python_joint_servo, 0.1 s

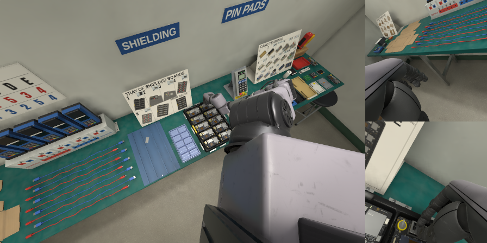R joints -52 46 84 -21 -31 117, 137 -625 35, 1 -1 -100, 47 -88 1, 0, tips 15 39 124, 21 54 126, 5 45 65, -12 42 58, -28 39 52. L joints -43 43 134 9 -52 37, 299 359 194, 0 0 -100, -100 0 0, 96, tips 15 12 123, 26 -105 124, 5 -106 125, -16 -106 122, -40 -102 103. Torso joints 614. Base. Head -76 66. Camera 174 -58 900, 10 -40 -91, -97 -24 0
right.servo_j([-0.901, 0.800, 1.473, -0.359, -0.549, 2.050])
right.gripper.move(0.000)
right.move_thumb(0.015, 0.039, 0.124)
right.move_index(0.021, 0.054, 0.126)
right.move_middle(0.005, 0.045, 0.065)
right.move_ring(-0.012, 0.042, 0.058)
right.move_little(-0.028, 0.039, 0.052)
left.servo_j([-0.747, 0.745, 2.345, 0.153, -0.911, 0.644])
left.gripper.move(0.096)
left.move_thumb(0.015, 0.012, 0.123)
left.move_index(0.026, -0.105, 0.124)
left.move_middle(0.005, -0.106, 0.125)
left.move_ring(-0.016, -0.106, 0.122)
left.move_little(-0.040, -0.102, 0.103)
torso.move(0.614)
base.move(0.000, 0.000, 0.000)
head.move(-1.326, 1.148)

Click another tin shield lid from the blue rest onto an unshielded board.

right.servo_j([-0.902, 0.801, 1.469, -0.364, -0.545, 2.055])
right.move_thumb(0.016, 0.047, 0.122)
right.move_index(0.021, 0.046, 0.123)
right.move_ring(-0.011, 0.041, 0.058)
right.move_little(-0.027, 0.039, 0.053)
left.servo_j([-0.747, 0.744, 2.345, 0.153, -0.912, 0.643])
head.move(-1.325, 1.148)
